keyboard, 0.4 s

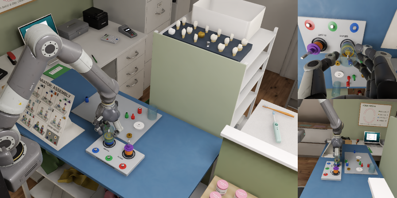R -147 1159 1169, -1 100 5, -83 -4 56, 51, tips 0 -36 176, 30 30 177, 0 38 179, -30 30 177. Base. Camera 1274, 3 63 78, 100 -4 0

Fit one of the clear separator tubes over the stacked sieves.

> f28 x15 thumb 0 4 -1 index 0 -1 0 middle 0 -2 0
